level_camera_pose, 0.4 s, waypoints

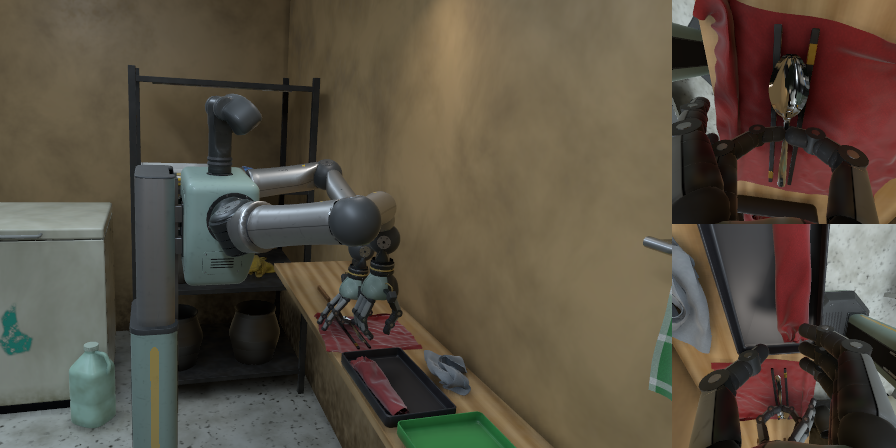R 137 574 1330, 0 100 0, -95 0 -31, 34, tips 0 -27 145, 23 25 147, 0 25 147, -23 25 147. L 83 669 1570, -8 100 -3, 95 8 30, 0, tips 0 10 129, 23 -86 141, 0 -5 131, -23 -86 141. Base. Camera 691, 1 23 97, 100 -6 0
R534643582500600500405500469034t500500500i500500500m500500500r500500500 L521667643492600497595508530000t500500500i500500500m500500500r500500500 B500500500

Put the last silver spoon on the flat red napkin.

R534643582500600500405500469035 L521669643t500498499m500502499
